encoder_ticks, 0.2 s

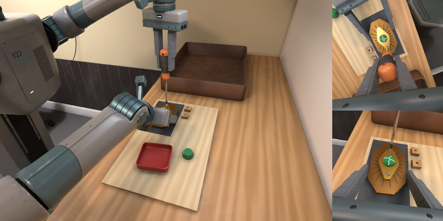R joints 76 51 -79 116 -82 45 -21, 583 -67 829, 16 76 -63, 98 -20 0, 88. L joints 115 14 -93 85 -67 95 -47, 597 0 993, 0 0 -100, -88 47 0, 33. Torso joints 522. Base. Camera 674 -622 1256, -10 81 -58, 99 11 -2
2918,2623,1151,3363,1115,2560,1813,88,3353,2203,988,3013,1289,3126,1516,33,522,0,0,2048

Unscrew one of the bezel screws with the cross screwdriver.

2918,2623,1150,3363,1113,2560,1815,78,3320,2203,1036,3008,1255,3162,1118,0,523,0,0,2048
